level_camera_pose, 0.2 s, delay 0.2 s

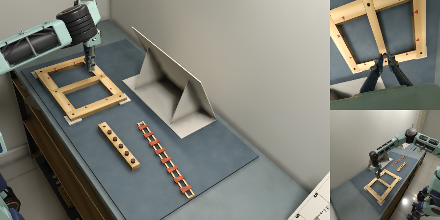R -233 877 1190, 0 100 -1, -60 0 80, 15. Base. Camera 974, 7 68 73, 99 -10 0
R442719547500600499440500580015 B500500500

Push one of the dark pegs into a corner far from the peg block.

R433719573501600500440500580010
